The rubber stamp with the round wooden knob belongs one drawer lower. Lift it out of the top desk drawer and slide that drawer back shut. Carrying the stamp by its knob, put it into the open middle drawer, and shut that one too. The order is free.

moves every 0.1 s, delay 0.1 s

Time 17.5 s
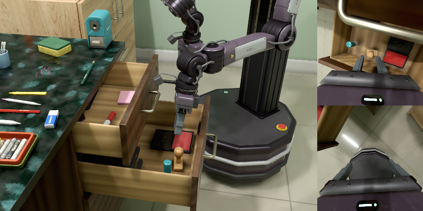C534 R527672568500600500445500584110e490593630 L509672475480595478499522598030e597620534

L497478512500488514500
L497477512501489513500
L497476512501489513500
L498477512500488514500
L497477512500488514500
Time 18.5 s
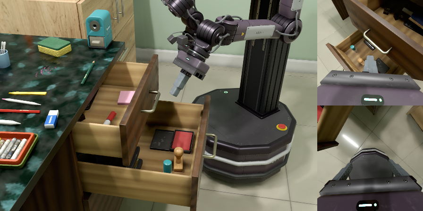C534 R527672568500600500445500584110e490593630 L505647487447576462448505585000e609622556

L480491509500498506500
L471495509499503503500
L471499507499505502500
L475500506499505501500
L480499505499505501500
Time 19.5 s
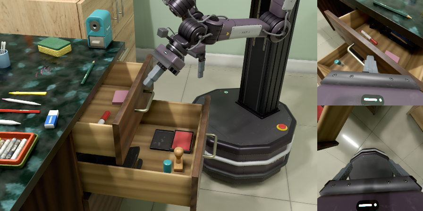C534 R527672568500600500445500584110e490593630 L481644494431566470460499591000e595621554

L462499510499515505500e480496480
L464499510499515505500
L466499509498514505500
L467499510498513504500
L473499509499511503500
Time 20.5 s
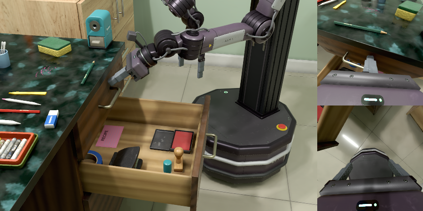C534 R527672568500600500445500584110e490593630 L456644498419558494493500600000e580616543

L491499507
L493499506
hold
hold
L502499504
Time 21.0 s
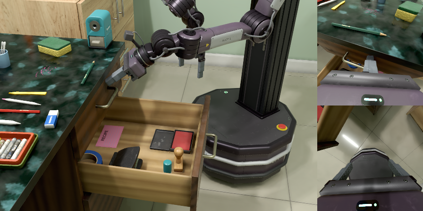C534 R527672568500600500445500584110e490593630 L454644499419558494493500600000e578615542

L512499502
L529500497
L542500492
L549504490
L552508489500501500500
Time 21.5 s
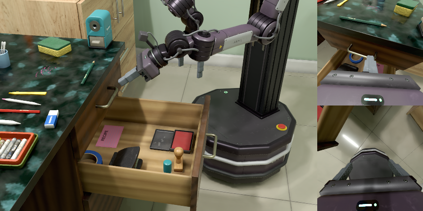C534 R527672568500600500445500584110e490593630 L470644497418557494493500600000e590619547

L551511490
L550513491e525505510
L549514492
L549513491
L550513490
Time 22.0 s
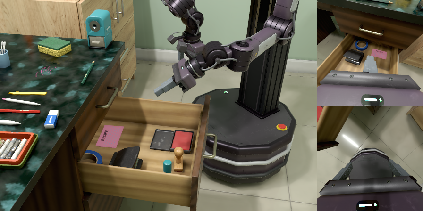C534 R527672568500600500445500584110e490593630 L495651492418557495494500600000e602622551

L550514491
L550514491
L550513491
L550513491e523497501
L548515491e520497501
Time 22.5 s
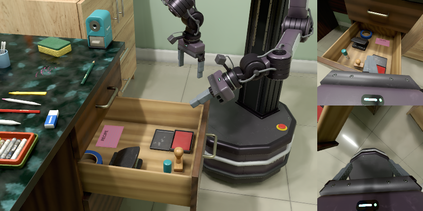C534 R527672568500600500445500584110e490593630 L523659486418557495494500600000e618622553

L543524492
L536532493
L523536496
L509536499
L496527502
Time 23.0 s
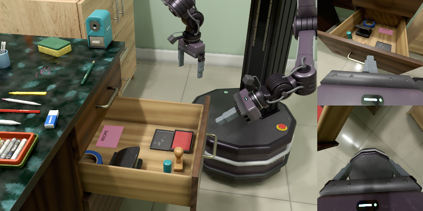C534 R527672568500600500445500584110e490593630 L542675482418557495494500600000e627620552

L486515504
L482505504
L483500504
L484499504
L483499504
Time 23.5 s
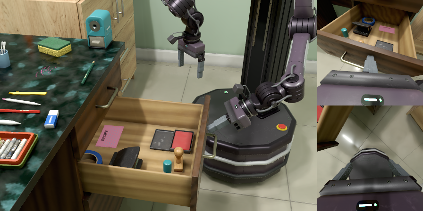C534 R527672568500600500445500584110e490593630 L535681483419558495494500600000e623621551

L469499506
L455499509e474503501
L448499511
L445499511
L445499511
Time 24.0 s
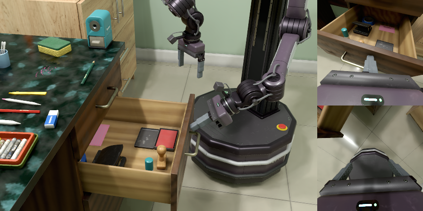C534 R527672568500600500445500584110e490593630 L518681487419558495494500600000e615622551

L448499511
L448499510
L447499511
L446499511
L446499510
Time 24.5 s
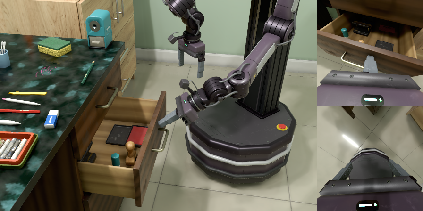C534 R527672568500600500445500584110e490593630 L493681492419558495494500600000e601622549

L446499510
L447499510
L449499510
L451498509
L459498508
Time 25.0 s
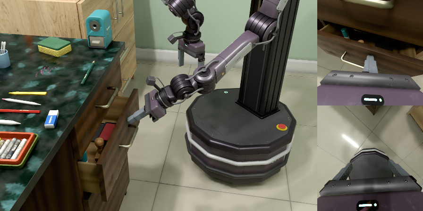C534 R527672568500600500445500584110e490593630 L467681498418558495495500600000e584618544

L468498506
L477499504
L483499503
L486499502
L486499502
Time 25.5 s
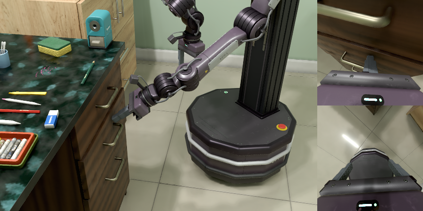C534 R527672568500600500445500584110e490593630 L455681500418558496495500600000e573612539

R500500500
hold
hold
hold
L502498498
L514497496500499501540
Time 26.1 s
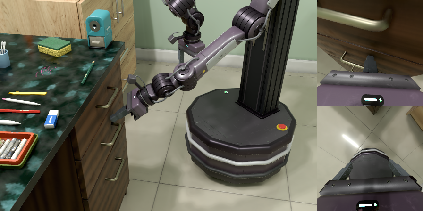C534 R527672568500600500445500584110e490593630 L454681500418558496495500600000e572611538

L532494494500499500540
L546491493500500500540e539519513
L549488491500500501540
L546488491500500501540
L534490493500500500540
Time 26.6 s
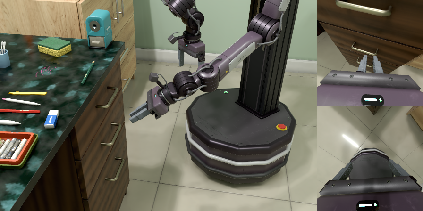C534 R527672568500600500445500584110e490593630 L474677496418557495494500600025e588619545

R499500501 L521493496500500500540
L510496498500500500540
L503499500500500500540
L501500501500500500535
hold
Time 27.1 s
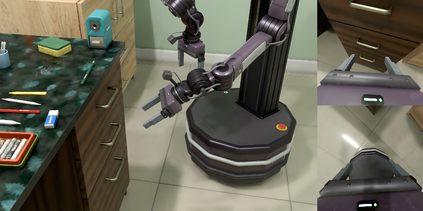C534 R527672568500600500445500584110e490593630 L482675494418557495494500600104e596621548

L500499501
hold
hold
hold
hold
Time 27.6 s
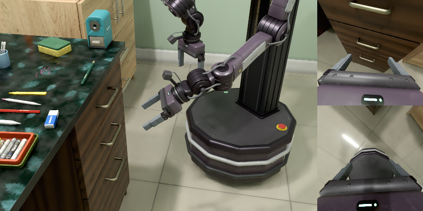C534 R527672568500600500445500584110e490593630 L482675494418557495494500600110e596621548

hold
hold
hold
hold
hold
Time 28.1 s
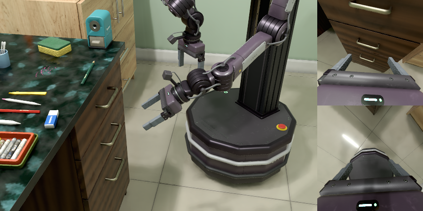C534 R527672568500600500445500584110e490593630 L482675494418557495494500600110e596621548

done
